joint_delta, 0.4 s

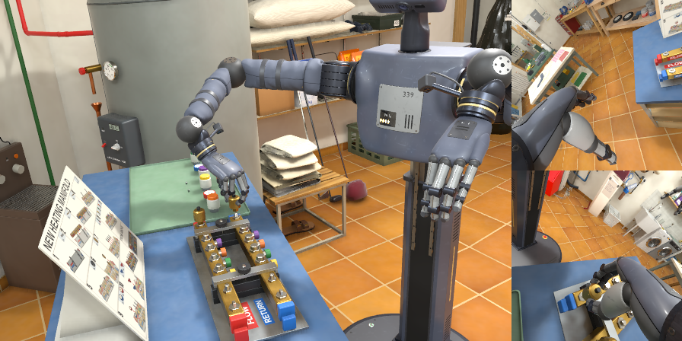R joints 103 67 -119 95 135 -68 -91, 449 -302 118, -1 4 -100, -23 97 4, 24, tips 15 27 124, 24 66 125, 6 65 125, -10 43 56, -22 42 51. L joints 81 68 -55 119 72 -91 46, 500 299 307, 0 0 -100, -100 0 0, 96, tips 15 12 123, 21 -106 124, 4 -106 125, -13 -107 122, -28 -104 102. Torso joints 735. Base. Camera 1231 609 682, -64 -67 -38, -70 71 -8

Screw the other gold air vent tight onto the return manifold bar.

R498500498510481515508485t501514497i499493498m500493498r500500500l500500500 B500500500
